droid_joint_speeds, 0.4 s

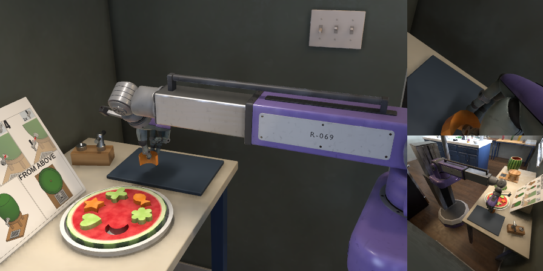R joints -9 91 199 -37 -94 95, 742 -7 88, 0 0 -100, 4 -100 0, 16, tips 15 31 122, 24 62 123, 7 61 124, -8 30 70, -17 31 62. Torso joints 580. Base. Camera 40 841 638, 48 -77 -42, -85 -52 -2

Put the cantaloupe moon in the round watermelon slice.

[-0.11, 0.03, -0.146, 0.11, 0.65, -0.93, 0.99, 0.000, 0.007, -0.001, -0.001, -0.002, -0.003, 0.000, 0.000, 0.000, 0.001, 0.000, -0.003, 0.002, 0.000, -0.007, 0.000, 0.000, 0.000, 0.000]
